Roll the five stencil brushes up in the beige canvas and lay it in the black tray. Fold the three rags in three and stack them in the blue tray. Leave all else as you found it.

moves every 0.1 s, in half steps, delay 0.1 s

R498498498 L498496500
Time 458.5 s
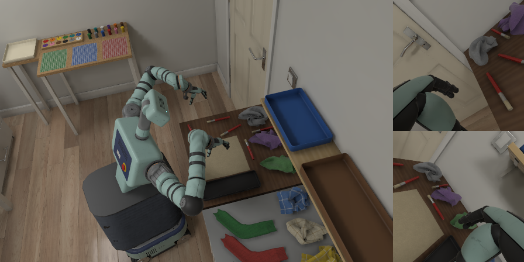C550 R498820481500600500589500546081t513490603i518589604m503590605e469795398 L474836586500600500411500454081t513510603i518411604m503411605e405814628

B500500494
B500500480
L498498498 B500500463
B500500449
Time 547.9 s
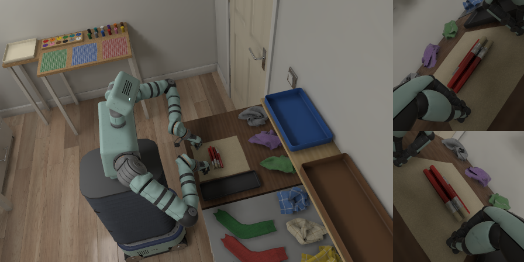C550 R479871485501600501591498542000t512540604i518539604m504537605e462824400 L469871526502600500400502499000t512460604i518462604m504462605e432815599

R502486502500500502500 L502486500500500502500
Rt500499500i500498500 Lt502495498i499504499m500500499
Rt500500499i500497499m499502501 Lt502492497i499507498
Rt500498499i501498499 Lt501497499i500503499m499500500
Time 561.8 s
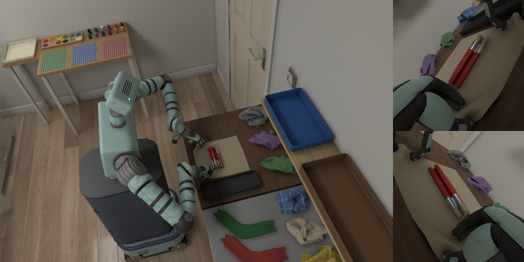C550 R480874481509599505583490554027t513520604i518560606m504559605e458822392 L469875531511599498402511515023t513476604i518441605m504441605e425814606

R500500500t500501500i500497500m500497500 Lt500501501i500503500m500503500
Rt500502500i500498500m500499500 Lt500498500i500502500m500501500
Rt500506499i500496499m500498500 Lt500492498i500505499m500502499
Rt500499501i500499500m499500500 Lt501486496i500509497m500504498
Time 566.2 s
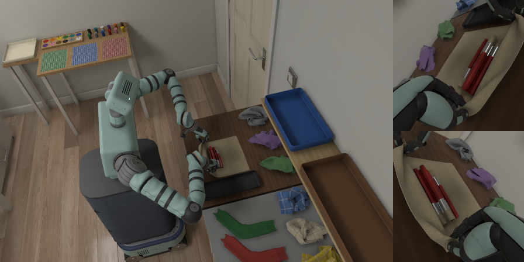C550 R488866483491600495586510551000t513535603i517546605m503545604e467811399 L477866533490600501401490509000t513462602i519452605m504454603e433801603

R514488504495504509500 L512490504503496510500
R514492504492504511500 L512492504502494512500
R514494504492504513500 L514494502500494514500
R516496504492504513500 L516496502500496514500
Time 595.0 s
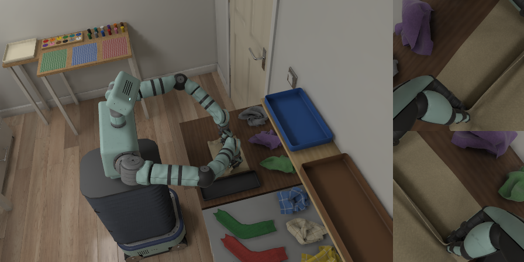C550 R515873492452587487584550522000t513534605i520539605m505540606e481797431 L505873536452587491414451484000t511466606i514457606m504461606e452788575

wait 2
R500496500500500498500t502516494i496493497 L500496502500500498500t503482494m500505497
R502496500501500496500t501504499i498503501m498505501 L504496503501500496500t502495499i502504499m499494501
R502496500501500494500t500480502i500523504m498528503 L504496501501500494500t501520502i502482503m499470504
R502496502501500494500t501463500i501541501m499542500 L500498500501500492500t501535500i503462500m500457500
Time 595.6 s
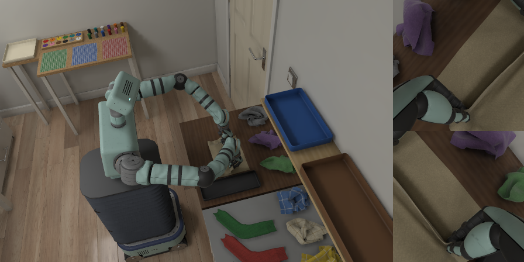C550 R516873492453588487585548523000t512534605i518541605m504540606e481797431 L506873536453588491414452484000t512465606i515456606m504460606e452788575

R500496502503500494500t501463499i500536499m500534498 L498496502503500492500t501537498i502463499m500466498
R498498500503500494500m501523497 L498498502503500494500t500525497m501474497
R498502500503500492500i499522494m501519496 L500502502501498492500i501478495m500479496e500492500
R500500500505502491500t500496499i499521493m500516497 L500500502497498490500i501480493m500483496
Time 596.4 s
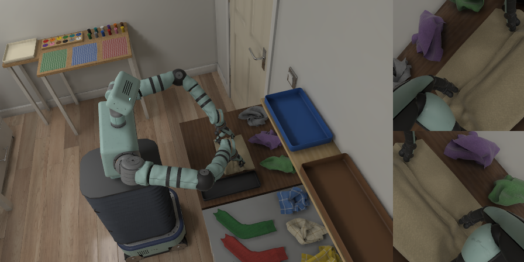C550 R516870493467594495591534524081t513495604i517591602m504591603e481794424 L507870536468594490407467482081t512505604i518409601m504408602e450781579

R484480502512504490500i501492504m500493502e499490482 L487480494494496485500i500507504m500508503
R483482504512504490500m500493502 L487482492494496487500i499506503
R485484504511504492500 L487484490494496487500m500505501
R485484504511504492500i500498501 L486484488494496487500i500502501e495486505
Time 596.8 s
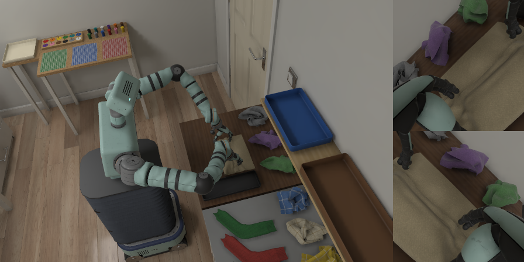C550 R513867494474597505594524524078t513495604i518585604m504585605e480792419 L504867534479597485405477481078t512505604i518415605m504415605e448777582

R481486505512504490500 L486486488494496487500
R479488505512502490500 L484488488494496485500
R481490505512502490500 L483492489494496485500
R483492506511504492500 L487494490494496487500
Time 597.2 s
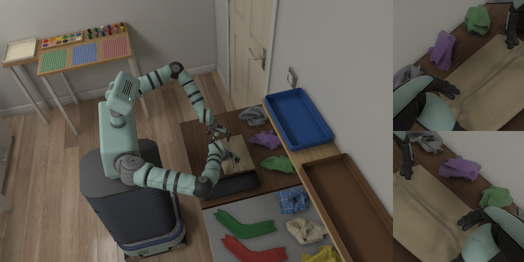C550 R511865495481597513596516523077t513495604i518584605m504584605e479793415 L502865532489598481403485479076t513505604i518416605m504416605e447775584

R483496506511504494500 L487496490494498489500
R483498504509502495500 L485498490493500491500
R481498503508500497500 L486498488493500493500
R481498505508500497500 L486500488495500493500
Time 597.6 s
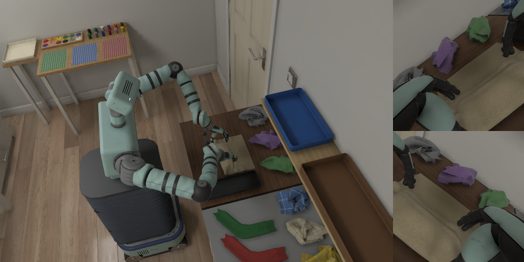C550 R507864497487597521597508522077t513495604i518584605m504584605e477795412 L500864529498597475403493478076t513505604i518416605m504416605e446779588

R481500505509500495500 L485500490495500493500
R483500504509500495500 L485500490493500493500e497512506
R483500504508500497500 L487502490493500493500
R486502502508500497500 L487502492495500493500
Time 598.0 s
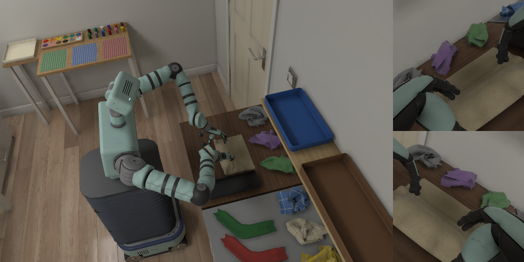C550 R504864498490596528597504522077t513495604i518584605m504584605e476799409 L497865526504596471402497478076t513505604i518416605m504416605e445782590

R488504502508500497500 L491502495495500493500
R492502501507500497500 L492502497495500493500
R494502499 L494502497
R496504499502500498500 L496504499498500500500
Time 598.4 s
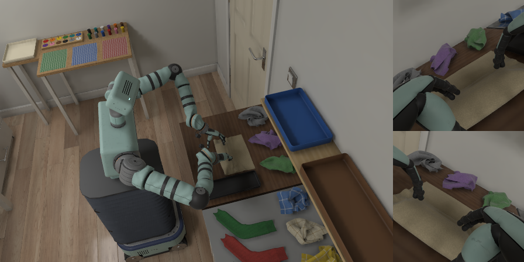C550 R502865498492594533597500523077t513495604i518584605m504584605e475801408 L496866525508594467402501478076t513505604i518416605m504416605e444785592

R498508500 L498508500
R498510500 L498508500
R498510500 L498510500
R498512500 L498512502
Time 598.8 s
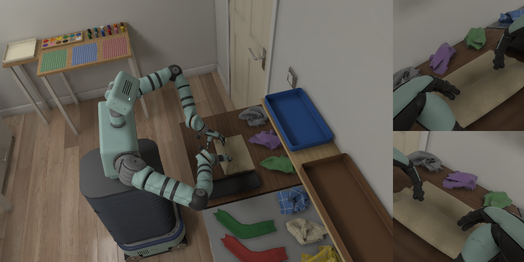C550 R502868498492594534597500523077t513495604i518584605m504584605e474803408 L496868525508594467402500478076t513505604i518416605m504416605e444787591

R496514501e503506508 L496514501
R496514501 L496516499
R498516500 L498516500
R498518500 L498518500
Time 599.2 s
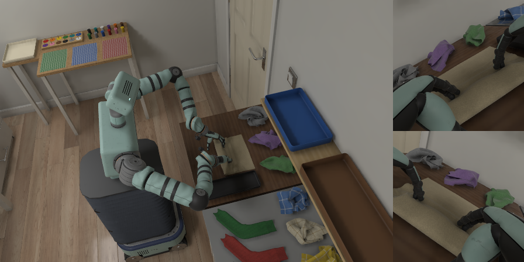C550 R501871498493594534597499523077t513495604i518584605m504585605e474805408 L496871525508594467402501478077t513505604i518416605m504415604e444790591

R498514500 L498516500m499503501
Rm498495501 Lm498505502
L496508499m497506502
Rm498495501 Li499501500m497506503
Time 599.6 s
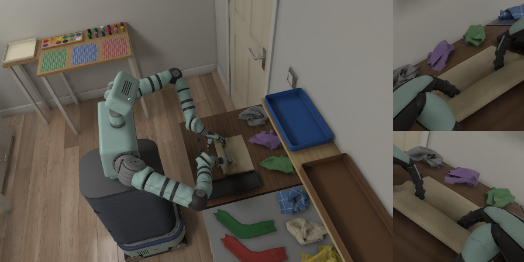C550 R502873498493594534597499523078t513495604i518584605m504586605e474806409 L496872525510594467402502478078t513505604i518416605m505413604e444792591

Lm497506503
Rm500498500
Rm501501500
hold
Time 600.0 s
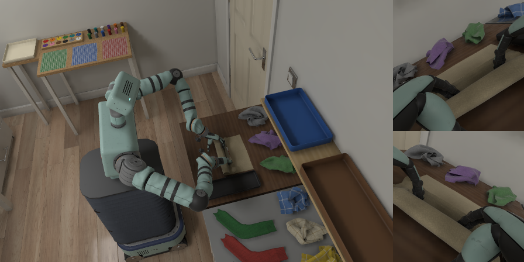C550 R502874498492594534597500523076t513495604i518584605m503582605e474807409 L496874525508594467402501478075t513505604i517417605m502418606e444792591

Lm500501500
Rm500501500 Lm500500499
hold
Lm501499499
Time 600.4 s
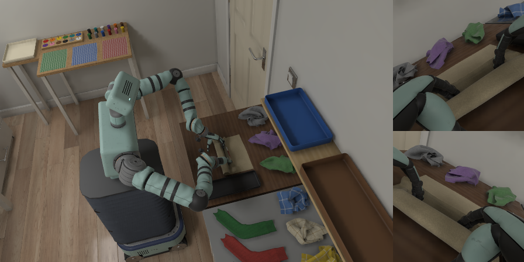C550 R501873498492594534597500523076t513495604i518584605m503583605e474806409 L496874525508594467402500478075t513505604i517417605m502419606e444792591

Lm501498499
hold
hold
R498488500t500497500i500503500m500504500 L498488500t500504499i500496499m500495500
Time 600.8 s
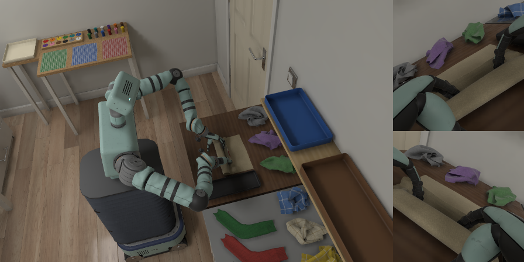C550 R501873498492594534597500523076t513495604i518584605m503584605e474806409 L496874525508594467402500478076t513505604i517417605m503417605e444792591

R498478500 L498478500
R500476500 L500476500e502480498
R500478500t500499500 L500478500e503480496
R502480500 L500480500
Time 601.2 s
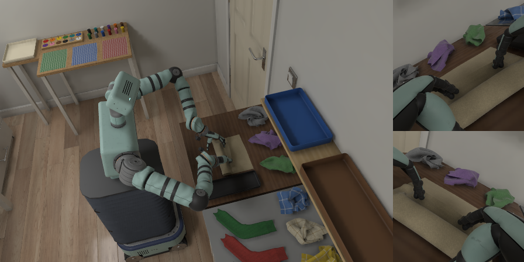C550 R502870498492594534597500522081t513492604i518587605m503587605e474804408 L496871525508594467402500478081t512508604i517413604m503413605e444789591

R502482502 L502482500
R504486503 L504486503
R506488503 L506488503
R510490503 L510490503
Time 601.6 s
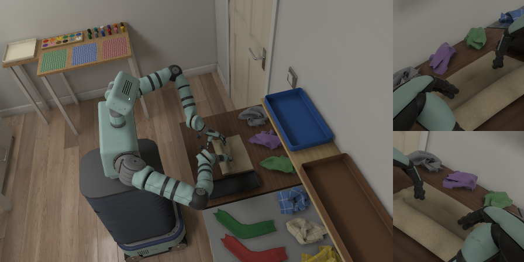C550 R503867499492594534597500523081t513491604i518587605m503587605e475802408 L497867525508594467402500478081t512509604i517413604m503413605e444786591

R512490504 L512490504
R516490504 L516490504
R518490505 L518492505
R520492505 L520494505
